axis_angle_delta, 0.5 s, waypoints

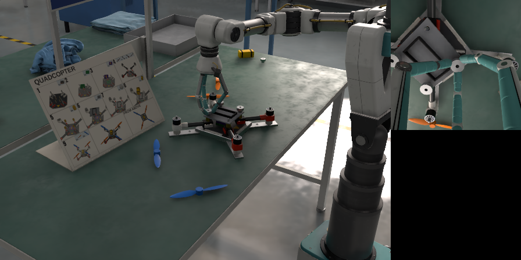R 484 237 86, 0 0 -100, 85 53 0, 17, tips 0 -14 198, 18 3 199, -9 10 198. Base. Camera -512 1300 817, 62 -62 -49, -71 -71 0

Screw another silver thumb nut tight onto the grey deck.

position: -0.1 0.2 0.0; rotation: 0.34 -0.02 -0.94 0.3; gripper: 1.3; thumb: 0.1 1.7 -0.5; index: -3.0 -0.3 -1.0; middle: 1.4 -2.0 -0.8
base: 0.0 0.0 0.0
